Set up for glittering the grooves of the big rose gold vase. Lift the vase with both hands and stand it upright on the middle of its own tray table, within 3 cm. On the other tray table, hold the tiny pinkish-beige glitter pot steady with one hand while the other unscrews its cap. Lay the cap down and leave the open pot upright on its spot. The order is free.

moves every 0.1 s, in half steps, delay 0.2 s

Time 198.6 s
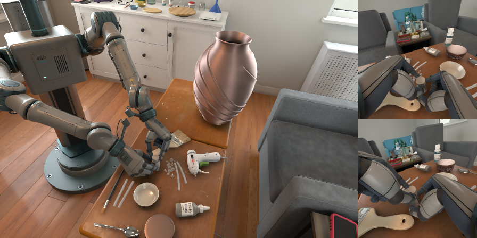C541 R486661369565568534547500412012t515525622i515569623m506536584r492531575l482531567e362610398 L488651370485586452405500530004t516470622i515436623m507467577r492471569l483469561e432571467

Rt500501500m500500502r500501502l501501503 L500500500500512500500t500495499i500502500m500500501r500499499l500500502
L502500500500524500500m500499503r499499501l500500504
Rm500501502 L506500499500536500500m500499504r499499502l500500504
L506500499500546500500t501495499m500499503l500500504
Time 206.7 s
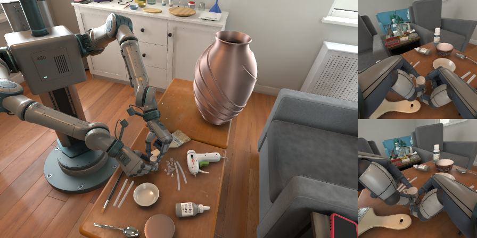C541 R485660368565568534547500412008t515526621i515566623m507532571r492528565l483531557e360611397 L486651369478586455410500544005t515471621i516434622m507468574r492471567l483469559e443575475

Rt502515496i503482496r500500498 L498502498500488500500t505468485i506532487m500500497r500500496l501500499
Rt501511497i502486497 Lt504473489i504525491m500501496l501500497
Rt500509497i502487497m500500499l501500500 Lt503483494i502515496m500501496r500500496l500500496
Rt499506498i501491498 Lt503491498i498506499m500501496r500500496l500500496
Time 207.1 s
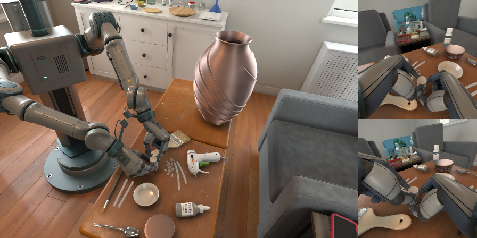C541 R485660368565568534547500412007t516527621i515566623m507532570r492529565l483531557e360611397 L486651369485586452404500529001t515469621i516438622m507467574r492471567l483469559e431571466

Rt498503499i501494499m500500501l501500501 Lt502496499i496503499m500500499r500500499l500500499
Rt499501500i501496499m500500503r499501500l500500503 Lt501500500i501501500m500499502r500500502l500500502
Ri501497499m500501505r499501502l500500505 Lt501502500i502499500
Rm500501506r499501503l500500505 Lt501503500i501496500
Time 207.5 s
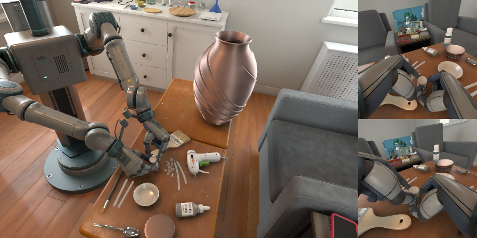C541 R485660368565568534547500412009t515526621i515566623m507532570r492529564l483531557e360611397 L486651369485587452404500529003t514470621i517437623m507468570r492471564l483469555e430571466

Ri500495499r500500502l501500504 Lm500500501l501500501
Rt500504499m500500502 Li501497500
Rt500505499i501493499m500500499r500500498l501500501 Lt501501500i501501500
Rt501510498i502488498 Li501502500
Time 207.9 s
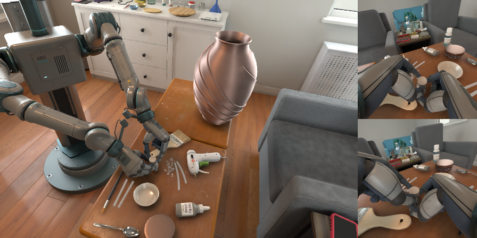C541 R485660368565568534547500412010t515525621i515567623m507533577r492530569l483531561e360611397 L486651369485587452404500529008t514474621i519434623m507467572r492471566l483469557e430571466

Rt501519494i503479494 L498502498
Rt502524492i504474492m500500497r500500496l501500499 L497502495e504504499
Rt502517495i503482495m500499496l501500498 L496502493t501500499
Rt502516495i503484496m500499496r500500496l501500498 Lt500500499
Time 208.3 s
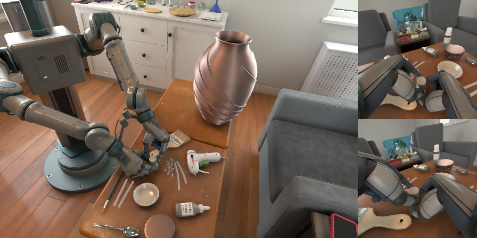C541 R485660368565568534547500412008t515526621i515565623m507533575r492530569l483531561e360611397 L486652369485587452404500530008t515474622i520435623m507467573r492471566l483469558e430571466

Rr500500496l500500498
Ri501485496m500500498
Lt500499500
Rt501508498i501492498r500500499 Lt500503501i498496500m500499507r500500504l500500506
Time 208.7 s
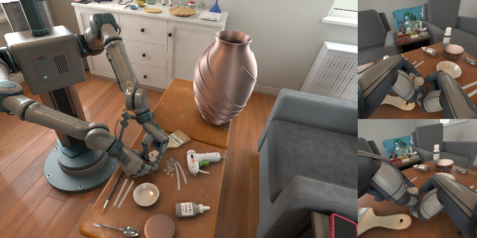C541 R485661368565568534547500412008t514526621i517565623m507532571r492529565l483531558e360611397 L485652368485587452404500529009t515475621i520435623m507467573r492471566l483469558e431572466

Rt500499500i501500500m500500501r500500501 Li497494500m500498510r499499507l500500505
Rt500498500i501502500 Li496494500m499498510r499499507l499499509
Rt500496500i501503500 Lm499498507r499498506
Li498498500m500498504r500499503
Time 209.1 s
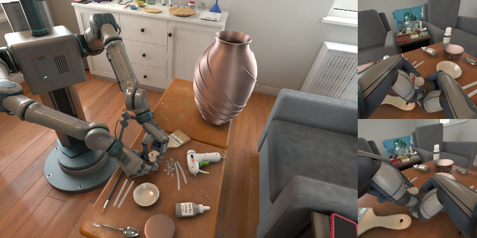C541 R485660368565568534547500412010t514524621i516566623m507533571r493529565l483531557e360611397 L485652368485587452404500529014t515477621i518431623m507466580r492470572l483469562e431572466

Ri500502500m500500501r500500501l500500501 Lm500499503r500499503l500499502
Rt501500500i499503500m500501508r499501506l500500506 Ll500499502
Ri499504500m499502511r499501507l500500505 Ll500499503
Ri499503500m499502510r499501506l500501509 L502500500500506500500
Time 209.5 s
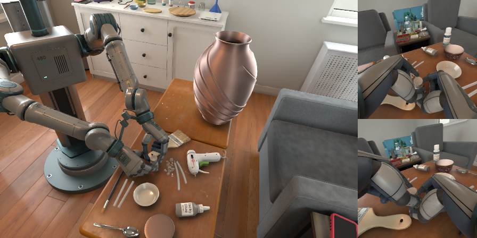C541 R485660368565568534547500412015t514521621i517569623m507533572r493529566l483530558e360611397 L485652368485587452404500529017t514478622i515428623m506464586r491469577l482468568e431572466

R500500500500496500500m500501505r499502504l500501505 L504498501500518500500
R500502500500494500500i499501500m500501503r500501503 L504498501500532500500
R502504500500492502500m500501503r500501503l500501502 L506498499500542500500
R502500498500492502500r500500502l500501502 L506498499500548500500
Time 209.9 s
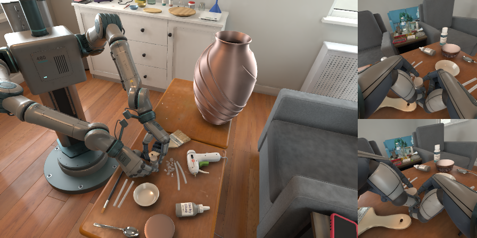C541 R485660368564568535548500412017t515522621i516573623m507534583r491531574l482531566e360611397 L486652368481587454408500538017t514478622i515428623m506464587r491469578l482467570e435573468

R500502500500492500500m500501502r500500502l500501502 L508498500498550500500
R500500498500492498500m500501502l500501502 L508498500498552500500
R500502498500490500500r500500501l500501502 L506498499500552500500
R502502498500492500500 L504500499500546500500
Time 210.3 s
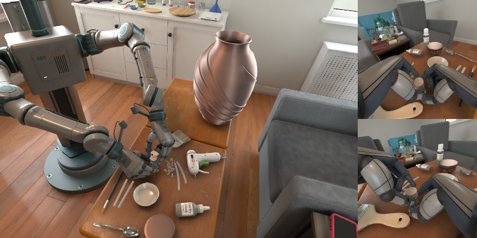C541 R485661368562568539553500415018t515522621i515573623m507535586r491532577l482532568e360615397 L486651368466587464427500568017t515478622i515428623m506464587r491469578l482467570e454585480

R500502500502494500500 L502500498498536500500
R500498500500496500500l500500501 L497500496498524500500
R500500500500498500500
L498500498
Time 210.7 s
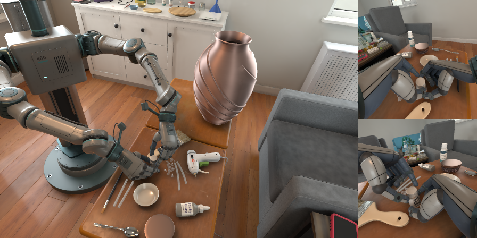C541 R485661368560568543558500419018t515522621i515573623m507536587r491532578l482533569e361618398 L487651368457587475451500587017t515478622i515428623m506464587r491469578l482467570e458601479

hold
hold
R500498500l500500501 L498502502
R500498502t500504500i500498500 L499502504t501495500i500502500
hold
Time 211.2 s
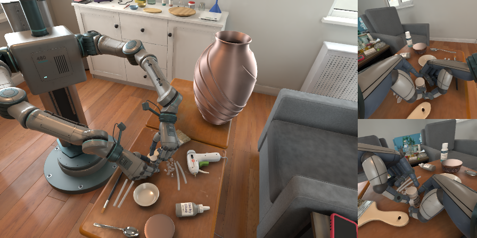C541 R485661368559568543559500419018t515522621i515573623m507536587r491532578l482533570e361619398 L486652368456587476453500588017t515478622i515428623m506464587r491469578l482467570e457603478

Ri500497500 Lt500496500i500502500
Rt500503500 Lt500497500i500503500
hold
Ri500498500 Li500503500
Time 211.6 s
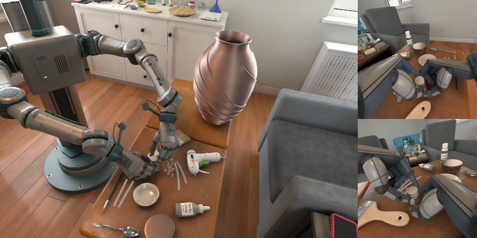C541 R485661368559568543559500419013t515525621i515571623m507536587r491532578l481532570e361618398 L486652369456587476453500588011t515473622i515430623m506464587r491469578l482467570e458602479

Rt500498500 Lt500496499i500503500
Ri500498500 Lt502481494i503519496m500501497r500501497l501501498
Rt501516495i502485497m500500498r500499498l501500499 Lt504468485i506533488m500502496r500501496l501501496
Rt504534486i505467489m500498496r500499496l501499496 Lt504469485i506533487m500502496r500501496l502501496
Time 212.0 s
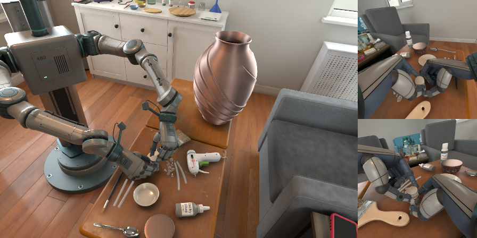C541 R485660368559568543559500419012t515525622i515570623m507536587r491532578l481532570e361618398 L486652369456587476453500588007t515471621i515433623m506464586r491469578l482467570e458602479

Rt506545475i508455478m500498496l502499496 Lt503476490i504524492m500502496r500501496l502500496
Rt506542476i507457478m500498496r500499496l502499496 Lt501484494i502515496m500502496r500501496l502500496
R500498500500502500500t506540478i507458480m500498496r500499496l502500496 Lt500490496i501509498m501501496r500501496l501501496
R500498500500508500500t506535482i506462484m500498496r500499496l501499496 L498500500500496500500t500492497i501507498m501501496r500501496l500501496
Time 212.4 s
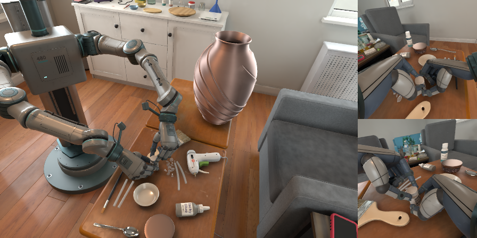C541 R485661368559568543559500419006t515529621i516567623m507534583r492531575l483531566e361619398 L486652369456587476453500588003t516469621i515435622m506466581r491470574l483469564e458602479

R498498500500514500500t505530486i505468488m500499496r500499496l501499496 L498500500500488500500t500493498i501507499m500501496r500501496l500501496
R498496502500522500500t504524491i504476493m500499496r500499496l501499496 L498500502500480500500t501489496i502513497m500501496r500501496
R499498504500526500500t503516495i503484497m500499496r500499496l501500496 L501500504500476500500t503480493i504523494m500501496r500501496l500499499
R499498506500528500500t502509497i501491498m500499496r500499496 L498500502500474502500t504475489i505528490m500500497r500500496l500499499
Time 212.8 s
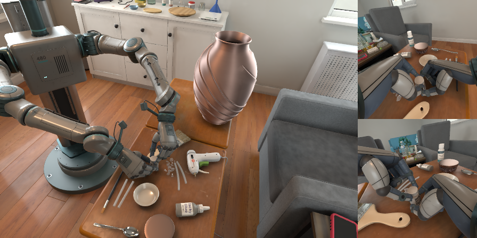C541 R485661368562568539554500416006t515529621i515567622m507532579r492530571l483531562e360615397 L486652368457587474449500586004t515469621i515433623m507468577r492471570l484470560e458601480

R499498504500532500500t502506499i499493499m500499496r500500496l500500498e517450521 L498502502500474502500i504527491m500500497
R498498502500534500500t502503499i500496499m500500497r500500496l500501499 L498500500500474500500t504477491i504523493m500500497r500500497
R498498502502532500500t503508498i501491498m500501498l500501501 L498500500502474500500t503475490i504525492m500500497r500500497e483460497
R499498504502528500500t503512497i502487498m500501498 L496500501502476500500t503476490i503524492
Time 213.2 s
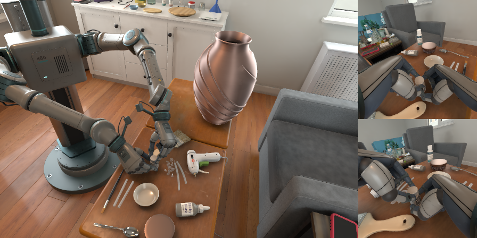C541 R485661369569569523532500405007t515528621i515569623m507531574r492529567l484530557e363603400 L486652369463586466432500573002t515469621i516435622m507468573r492471566l483469557e458593483

R499498504500520498500t503517495i502481496r500501498 L498502500500482500500t503479492i503522494
R500498502500512498500t504527489i504471491 Lt503481493i503519495r500499497
Rt504526489i504472491 Lt503483494i503517496l501500500
Rt503520492i503479494m500500499l501500500 Lt502487496i502513497
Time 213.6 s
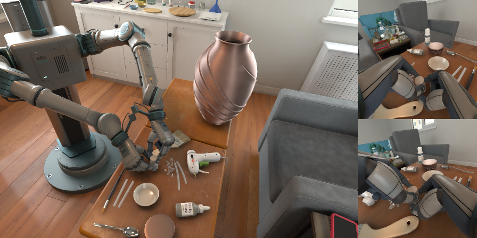C541 R484660369573568511515500401006t515529621i515568623m507532571r492529565l483531557e365601402 L486651369468586461422500562003t515469621i515435623m507468570r492472565l483469557e454585481

Rt503516494i503483496r499500498 Lt501490497i501510498
Rt502513496i502487497 Lt500492498i500508499l500500501
Rt502512496 L500500500500498500500
Rt503513496i502484497r500500498 L500498500t501490497i502510498
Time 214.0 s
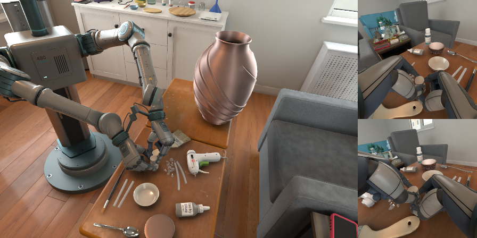C541 R485661369573568510514500401006t515529621i515568623m507532571r492529565l483531557e366601403 L486651369469586461422500562003t516470621i515434623m507468570r492471564l483469556e454584481

Rt503517494i503480495 L500494500t501493498i501507499
Rt504522492i504475493 L500494500t501495498i501504499m500499501r500500499l501500502
Rt503521493i503478494 Lt501496499i500503499m500499503r500500501l501500503
Rt503519493i503480495 Lt501497500i500502500m500499504r500500502l501500504
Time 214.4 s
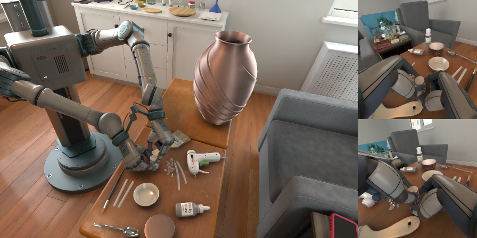C541 R485660369573568510514500401006t515529621i515568623m507532570r492529564l483531557e366601403 L486651369469586461421500562004t515470621i516434623m507468570r492471564l483469556e454584481

Rt502518494i503482496 Lt501493498i501507499m500500505r499500503l500500505
Rt502517494i503483496 L500498500t502484495i502518496
Rt502516495 Lt503477491i504525493m499500500r499500499l501500501
Rt501515495i501484496 Lt503481493i503520495m500500497r500500497l501500499
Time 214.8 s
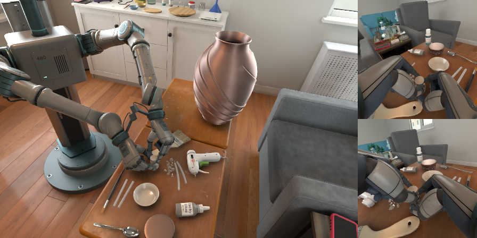C541 R485660369573568510514500401006t516529621i516568623m507532570r492529564l483531557e366601403 L486651369469586461421500562005t515470622i516433623m507467574r492471567l483469559e453583481

L500498500t502485495i502515497m500501496r500500496l501500497
Ri502483496 L500496500t501494498i499505499m500501496r500500496l501500496
Rt502519493i503479495 Lt501496499i499503499m500500498l501500499
Rt503522492i504477494 Lt502496499i500502499m500499502r500499500l501500503
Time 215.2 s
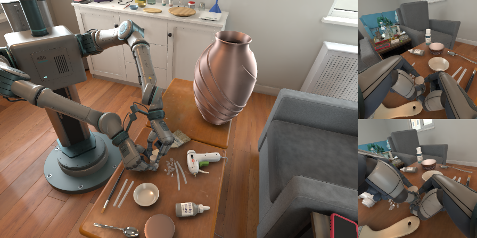C541 R485660369573568510514500401006t516529621i515568623m507532570r492529564l483531557e366601403 L486651369469586461421500562003t515469621i516435623m507467573r492471567l483469559e453583481

Rt503523491i504476493 Lt501499500i500499500m500499506r500499504l500500506
Rt502521492i503478494 Li500499500m500498509r500499506l500499508
Rt502518494i502481495 L502500500m500498508r499499506l500499508
Ri501482495 L502506500m500498506r499499505l500499506
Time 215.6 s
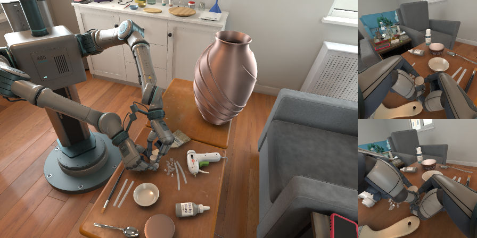C541 R484660369573568510514500401006t516529621i517568623m507532570r492529564l483531557e366601403 L486650369469586461421500562006t515471622i515433623m507467575r492470568l483469560e453583481

Rt501510497i501490498r500500499l500500501 L500508500t500499500m500500501r500500501l500500501
Rt500501500i500499500r500500499l500499500 Lt499500500m500501496r501501497l500500498
Rt500498500i501501500r499500500l501500500 Lt500502500i500498500r501501497
Rt500496500i501503500r499500500l501500500 Lt500504500i500496500r500501497l500500498
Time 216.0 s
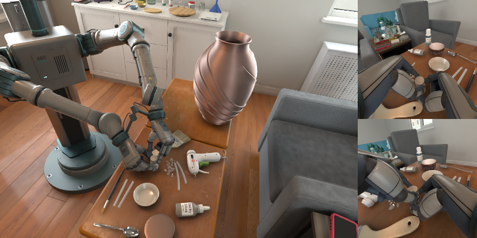C541 R484661369573568510514500401006t516529621i516568623m507532570r492529564l483531557e366601403 L486651369469586460421500562007t515471622i515432623m507465582r491469574l482469566e454584481

Rr500501500 Lt500506500i500494500m500500501r499500500l501500500
Rr501500500 Li500496500m500499505r499499503l500499502
Rt500497500i499500500m500501507r500500504l500501504 Lm500499506
Ri499501500m500502509r499501507l499500505 Lm499499505r500499503l500500502
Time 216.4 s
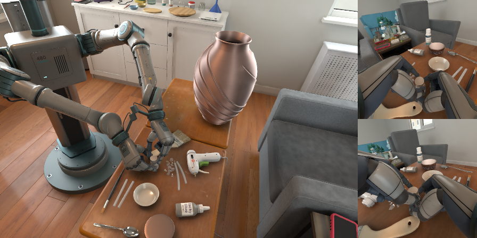C541 R485660369573568510514500401012t515525621i517572623m507532570r492529565l483531556e366601403 L486651369469586460421500562014t515476622i515428623m507466579r492470572l482469563e454584481

Ri499501500m500502509r499501506l499501509 Lm499499503r500499503l500499502
Ri499501500m500502506l500500505 Lm499499503l500499502
R500500500500496500500m499503505r500501503l500500506 L500500500500504500500m500499502r500500502l500500505
R500500498500490502500t500499500m499501503r500501503l500501505 L500500500500510500500i500501500r500500502l500500504
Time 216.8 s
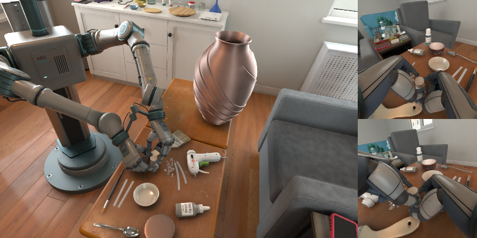C541 R485660369573568510514500401016t515523621i516573623m507534579r492530572l482531563e366601403 L486651369469586460421500562017t514478622i515427623m506465585r491469576l482468566e454584481

R501502496500482502500m500501503r500501503l500501506 L502500500500516500500m500499501r500500501l500500501
R501502496500474500500r499501503l500501502 L504500499500522500500l500500501
R501500496500470500500m500501502l500501502 L504500499500524500500
R501500496500470500500m500501502r500500501l500501502 L502500498500526500500
